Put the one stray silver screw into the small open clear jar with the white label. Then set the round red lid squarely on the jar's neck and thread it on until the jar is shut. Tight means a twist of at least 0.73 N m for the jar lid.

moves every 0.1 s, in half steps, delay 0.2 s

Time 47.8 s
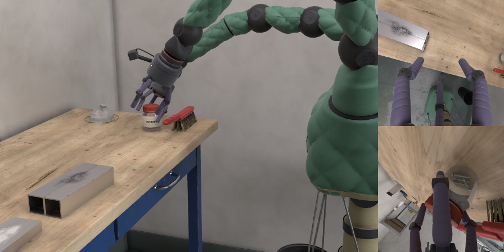C516 R461630732451577458558564550082e565544733 L468590617448583521469459586078e561481580

R504500499500500500520
hold
hold
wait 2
R510484505
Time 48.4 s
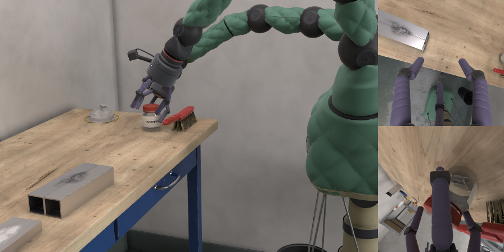C516 R461631732452577458558564550102e565544733 L468590617448583521469459586078e561481580

R519470513
R531450526
R542434533
R548418539
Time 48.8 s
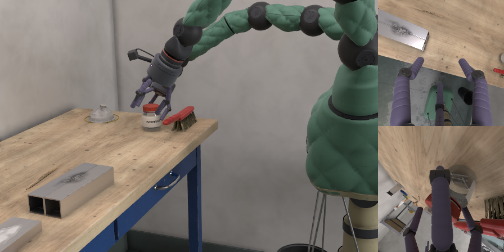C516 R463627733451577458558564550102e567540735 L468590617448583521469459586078e561481580

R551406540
R548404539
R543408534
R534420527
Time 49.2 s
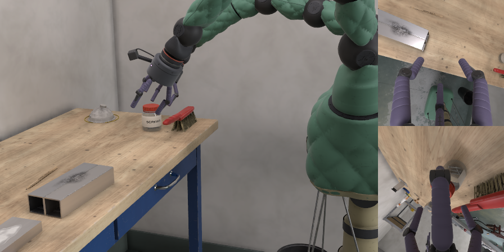C516 R470613740451576458558564550102e574525739 L468590617448583521469459586078e561481580

R526430521
R519448513
hold
hold
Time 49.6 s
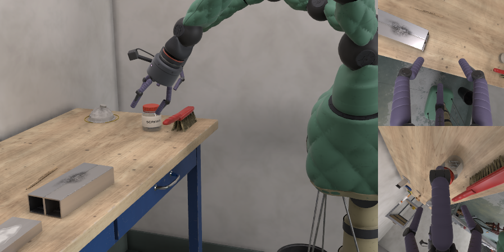C516 R475602744451577458558564550102e579517741 L468590617448583521469459586078e561481580

hold
R502496499
hold
hold
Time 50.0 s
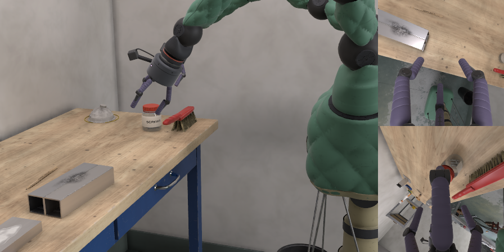C516 R475600744452577458558564550102e580516741 L468590617448583521469459586078e561481580

hold
hold
hold
hold
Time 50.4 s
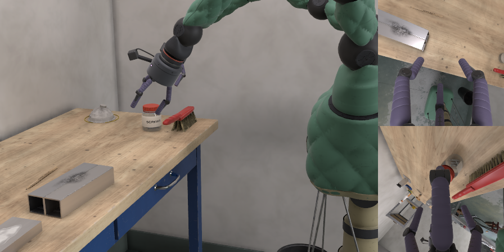C516 R475600744452577458558564550102e580516741 L468590617448583521469459586078e561481580

hold
